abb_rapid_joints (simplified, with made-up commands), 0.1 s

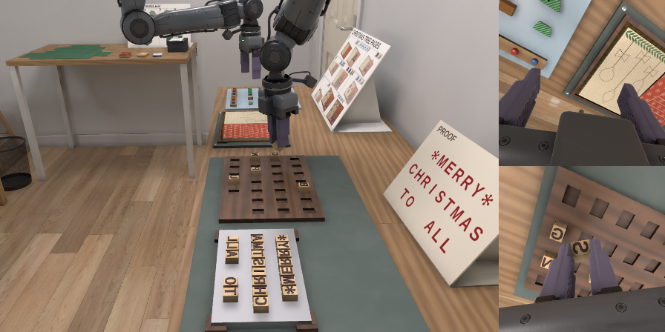R joints 72 44 -130 114 -41 -34 -43, 282 -234 90, 6 1 -100, 22 -98 0, 21. L joints -6 1 -2 107 3 -101 -1, 395 241 148, 0 0 -100, 0 -100 0, 94. Torso joints 695. Base. Camera -122 -1081 465, 32 84 -43, 93 -36 -1
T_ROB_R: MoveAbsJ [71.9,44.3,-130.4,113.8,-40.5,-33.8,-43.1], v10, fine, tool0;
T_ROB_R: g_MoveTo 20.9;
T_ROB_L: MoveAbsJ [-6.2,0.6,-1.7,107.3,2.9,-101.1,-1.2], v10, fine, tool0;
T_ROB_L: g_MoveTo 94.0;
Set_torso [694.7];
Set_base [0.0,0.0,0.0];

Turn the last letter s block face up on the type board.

T_ROB_R: MoveAbsJ [64.3,57.6,-129.3,117.4,-19.0,-48.9,-51.5], v600, fine, tool0;
T_ROB_R: g_MoveTo 12.1;
T_ROB_L: MoveAbsJ [-6.2,0.8,-1.8,107.4,2.9,-101.2,-1.0], v10, fine, tool0;
Set_base [0.0,-0.1,0.0];
